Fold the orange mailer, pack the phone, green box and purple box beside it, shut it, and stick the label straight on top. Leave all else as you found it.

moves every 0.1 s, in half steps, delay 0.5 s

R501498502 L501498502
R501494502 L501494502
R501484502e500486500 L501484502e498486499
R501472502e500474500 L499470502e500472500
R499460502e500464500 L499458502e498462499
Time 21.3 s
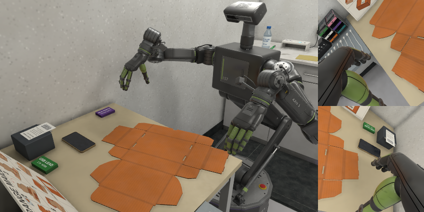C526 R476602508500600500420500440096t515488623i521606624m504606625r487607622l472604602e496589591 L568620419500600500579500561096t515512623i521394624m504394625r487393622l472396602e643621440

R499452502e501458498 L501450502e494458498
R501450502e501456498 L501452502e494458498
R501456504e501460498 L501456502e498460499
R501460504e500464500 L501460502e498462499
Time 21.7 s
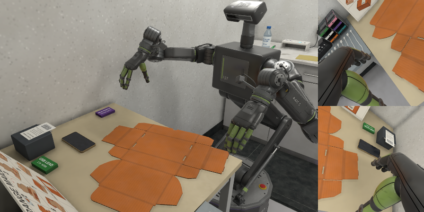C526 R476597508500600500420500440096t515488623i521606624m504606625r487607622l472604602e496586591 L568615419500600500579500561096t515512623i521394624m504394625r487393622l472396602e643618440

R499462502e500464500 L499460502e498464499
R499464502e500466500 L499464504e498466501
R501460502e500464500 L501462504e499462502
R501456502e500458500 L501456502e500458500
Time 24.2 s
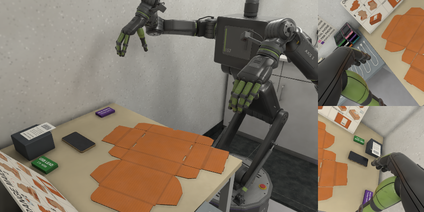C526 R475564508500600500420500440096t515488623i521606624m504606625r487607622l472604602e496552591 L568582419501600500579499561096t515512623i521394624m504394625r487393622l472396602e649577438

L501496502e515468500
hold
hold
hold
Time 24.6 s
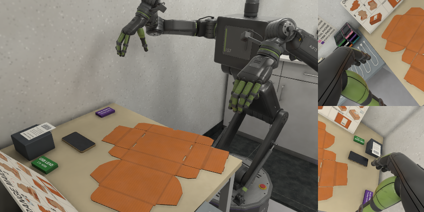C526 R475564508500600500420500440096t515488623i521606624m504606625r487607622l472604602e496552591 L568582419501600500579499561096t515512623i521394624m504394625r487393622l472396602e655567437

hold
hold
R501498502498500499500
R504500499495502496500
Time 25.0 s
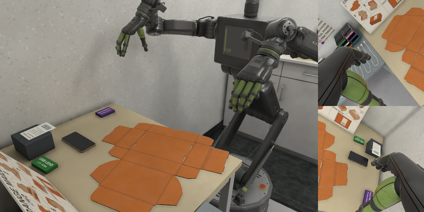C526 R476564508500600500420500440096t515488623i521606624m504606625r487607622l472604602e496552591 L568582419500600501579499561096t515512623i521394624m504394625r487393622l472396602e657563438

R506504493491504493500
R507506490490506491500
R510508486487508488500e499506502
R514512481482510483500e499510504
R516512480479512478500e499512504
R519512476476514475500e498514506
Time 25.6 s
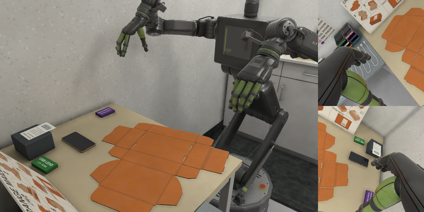C526 R476565507502600496419500441096t515488623i521606624m504606625r487607622l472604602e496553591 L568582419500600501579499561096t515512623i521394624m504394625r487393622l472396602e657563438

R522512473473516472500e498522506
R523512471470518465500e498524506
R525512470470522460500e499524510
R527508470469524456500e499524510
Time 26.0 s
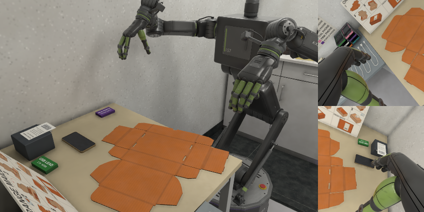C526 R479567502514598483415503447096t515488623i521606624m504606625r487607622l472604602e496555592 L568582419500600501579499561096t515512623i521394624m504394625r487393622l472396602e657563438

R529504471468524450500e500530506
R527504470468528443500e501532511
R525500472468530437500e501528511
R522496475469530433500e502532515
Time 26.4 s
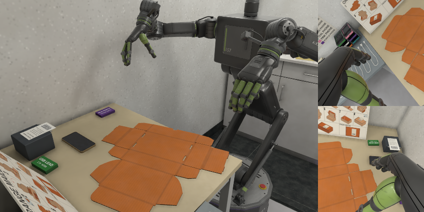C526 R484570494531587462411513456096t515488623i521606624m504606625r487607622l472604602e496560593 L568582419500600501579499561096t515512623i521394624m504394625r487393622l472396602e657563438

R518494480470532427500e503532513
R515492483472532422500e504534516
R510490488474532416500e504532514
R502490492477532413500e505532518
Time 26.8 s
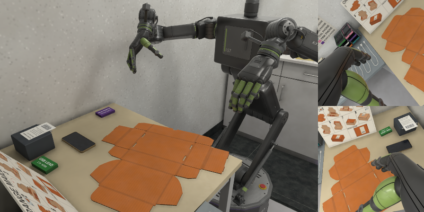C526 R491570486550557435414539468096t515488623i521606624m504606625r487607622l472604602e496566596 L568582419500600501579500561096t515512623i521394624m504394625r487393622l472396602e657563438

R495492496478530409500e506532516
R490494499479530405500e508534517
R484498504480528401500e508534515
R480502511480526399500e509534519
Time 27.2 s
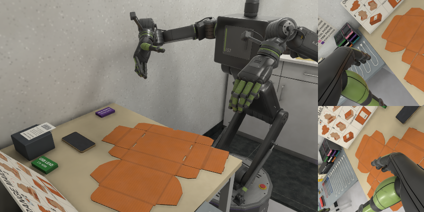C526 R495567479549503413446580473096t515488623i521606624m504606625r487607622l472604602e497573599 L568582419500600501579499561096t515512623i521394624m504394625r487393622l472396602e657563438

R475508514483524398500e509530519
R472512517481522397500
R469518521481520397500
R468522524481518397500
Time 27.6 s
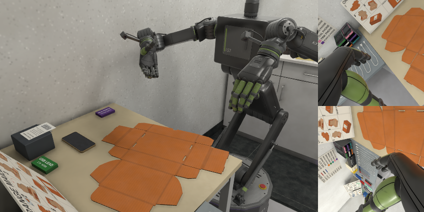C526 R492564478519466408497594465096t515488623i521606624m504606625r487607622l472604602e498580603 L568582419500600501579499561096t515512623i521394624m504394625r487393622l472396602e657563438

R468526524481516397500
R470530527478514400500
R471532529477514404500
R473534530476512408500
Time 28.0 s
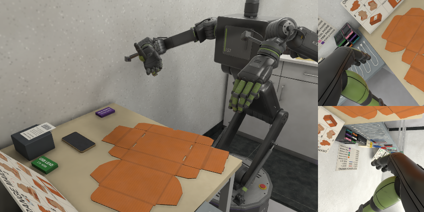C526 R484566481470456415554565447096t515488623i521606624m504606625r487607622l472604602e501587608 L568582419500600501579500561096t515512623i521394624m504394625r487393622l472396602e657563438

R475534530475512410500e516526517
R475536530474512414500e512516518
R477534531472512422500e512516518
R479536531473512426500e512518516
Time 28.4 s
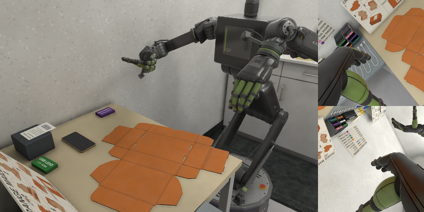C526 R474575488432486428573492432096t515488623i521606624m504606625r487607622l472604602e503591613 L568582419500600501579499561096t515512623i521394624m504394625r487393622l472396602e657563438

R481534532474512430500e512516516
R481532530474512437500e511512513
R483530531472512442500e511510513
R484528529475514447500e509510513
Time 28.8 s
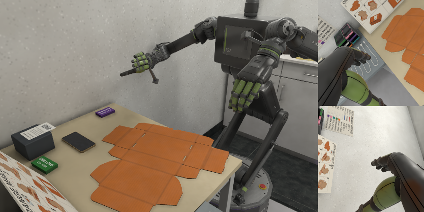C526 R468585495427519434543438435096t515488623i521606624m504606625r487607622l472604602e506596617 L568582419500600501579499561096t515512623i521394624m504394625r487393622l472396602e657563438

R486526527478512452500e507510510
R489524526480510459500e507508510
R489520524482510466500e506506508
R492518521483510472500e505504505
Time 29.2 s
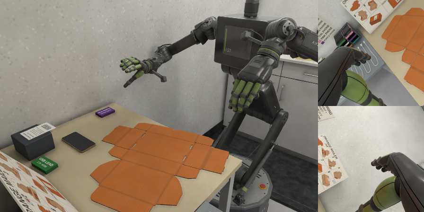C526 R465592501435538434505415447096t515488623i521606624m504606625r487607622l472604602e509599621 L568582419500600501579499561096t515512623i521394624m504394625r487393622l472396602e657563438

R495514517486508477500
R496510513490506483500
R497508510493504488500
R498502506496502493500
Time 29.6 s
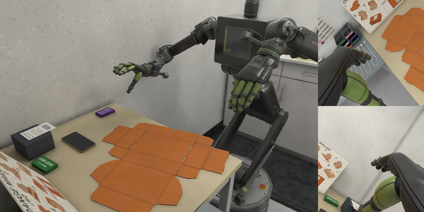C526 R462599507445548431467412465096t515488623i521606624m504606625r487607622l472604602e511601623 L568582419500600501579499561096t515512623i521394624m504394625r487393622l472396602e657563437

hold
hold
hold
hold
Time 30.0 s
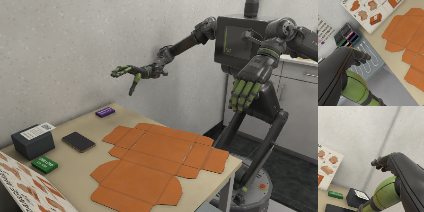C526 R461602509448549430455415474096t515488623i521606624m504606625r487607622l472604602e512602625 L568582419500600501579499561096t515512623i521394624m504394625r487393622l472396602e657563438

R501498502
R501496504
hold
hold
R501498502
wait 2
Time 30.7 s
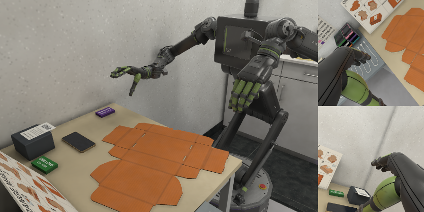C526 R461602510449549430453415475096t515488623i521606624m504606625r487607622l472604602e512602625 L568582419500600501579499561096t515512623i521394624m504394625r487393622l472396602e657563438

R502498501
R505498497e506510493
R506496493e516528486
R505496495500498500500e530544483
R502496501e536550483
R498498508500502500500e537546485
R496500513e532536488
R495498511499502502500
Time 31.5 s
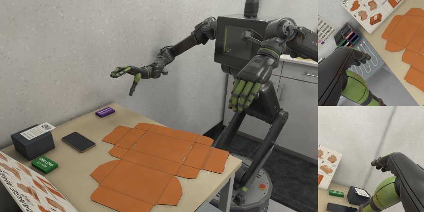C526 R461602509449549430453416475096t515488623i521606624m504606625r487607622l472604602e514605624 L568582419500600501579499561096t515512623i521394624m504394625r487393622l472396602e657563438

R498498506
hold
hold
hold
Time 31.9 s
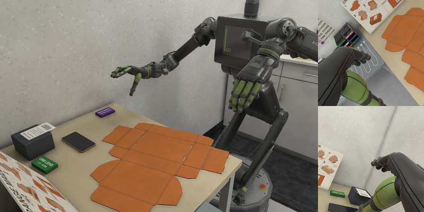C526 R461602510449550430452416475096t515488623i521606624m504606625r487607622l472604602e521614621 L568582419500600501579499561096t515512623i521394624m504394625r487393622l472396602e657563438

B503501506
B512505521
B522509539
L498504491500500500500 B527512549
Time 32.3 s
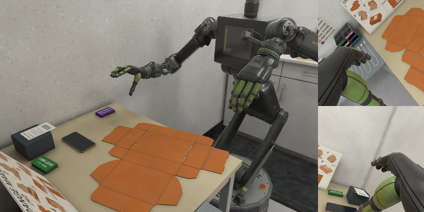C526 R461602510448549430453415475096t515488623i521606624m504606625r487607622l472604602e522615621 L568582419500600501579499561096t515512623i521394624m504394625r487393622l472396602e657563438

B527512549
B521509538
B511504521
hold
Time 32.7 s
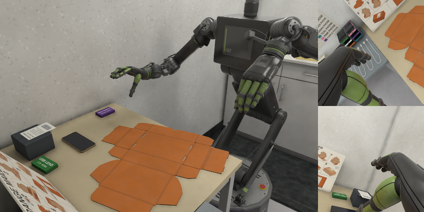C526 R463602492454549426455415472096t515488623i521606624m504606625r487607622l472604602e516615610 L577582411500600500574500567096t515512623i521394624m504394625r487393622l472396602e662563436

hold
hold
hold
hold
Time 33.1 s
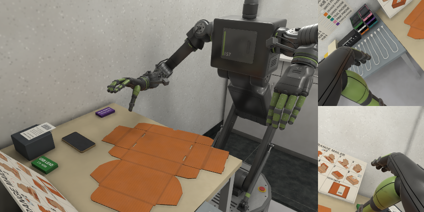C526 R466603468462550422458416467096t515488623i521606624m504606625r487607622l472604602e507615590 L587583398500600501567499574096t515512623i521394624m504394625r487393622l472396602e672563433

hold
hold
hold
hold
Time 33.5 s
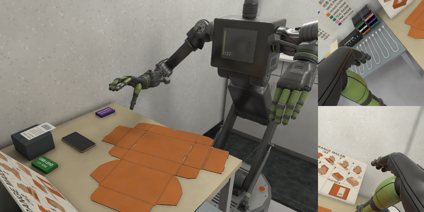C526 R466602471462549422458415467096t515488623i521606624m504606625r487607622l472604602e507615590 L588582401500600500567500574096t515512623i521394624m504394625r487393622l472396602e672563434

R492514498521494491500t500502501i500498501m500498500r500498500l500498501 L470530519503494497500t500498501i500502501m500502500r500502500l500502501
R481532493544490483500t500512501i500488501m500488500r500488500l500491505 L440564535507490496500t500489501i500512501m500512500r500512500l500509505
R470540496553490482500t500511501m500488500r500488500 L428578542510488494500r500512500
R471542498555490480500t500508500i500489500m500488500r500489500l501493503 L430576543508486494500t500489500i500511500m500512500r500512500l501507503
